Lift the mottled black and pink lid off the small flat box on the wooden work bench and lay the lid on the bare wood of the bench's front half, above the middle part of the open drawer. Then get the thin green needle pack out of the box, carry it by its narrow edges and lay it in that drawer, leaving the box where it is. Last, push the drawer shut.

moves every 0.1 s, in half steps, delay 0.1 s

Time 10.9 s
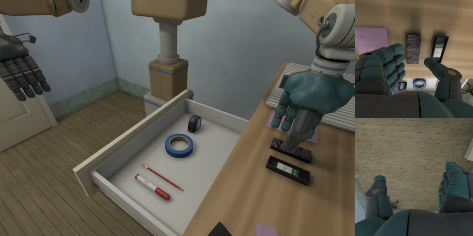C537 R346585407500600501584501446156t500404681i543593684m514593684r486593684l457593684e386517480 L579587340498600499458498409056t500543680i543461684m514461684r486461684l457461684e594508422

L482490478494426508500
L479490475494424508500
L477490474494424508500
L479488475492424507500
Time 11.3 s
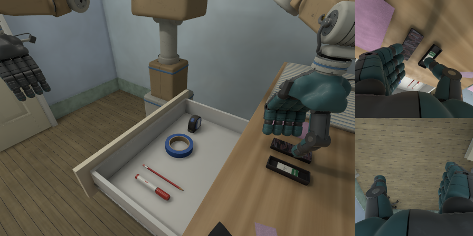C537 R346585407500600501584501446156t500404681i543593684m514593684r486593684l457593684e386517480 L575586334495600492514493401056t500543680i543461684m514461684r486461684l457461684e592509420

L478490476492424507500
R502496505 L476490476494424508500
L477490474494424508500
L479490475492426507500
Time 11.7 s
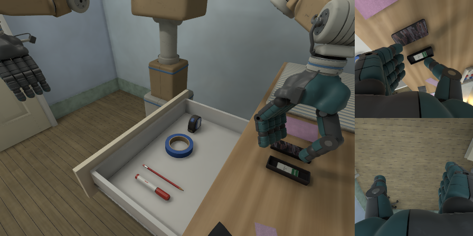C537 R346585407500600501584501446156t500404681i543593684m514593684r486593684l457593684e386517480 L570585328496599486560491421056t500543680i543461684m514461684r486461684l457461684e589510419

L480490477493432506500
L485490484496448505500
L491492491496464505500
L496494500498482504500
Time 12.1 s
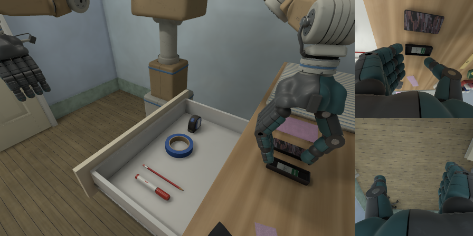C537 R346585407500600501584501446156t500404681i543593684m514593684r486593684l457593684e386517480 L566584322500598480591492460056t500543680i543461684m514461684r486461684l457461684e585512417

L498494504
hold
L500496504498500499500
hold
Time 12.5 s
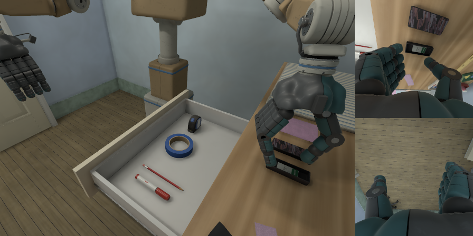C537 R346585407500600501584501446156t500404681i543593684m514593684r486593684l457593684e387517480 L566584321500598480594493468056t500543680i543461684m514461684r486461684l457461684e584512416

hold
Lt500509500i500508500m500508500r500508500l500508500
hold
Lt500508500i500508500m500508500r500508500l500508500
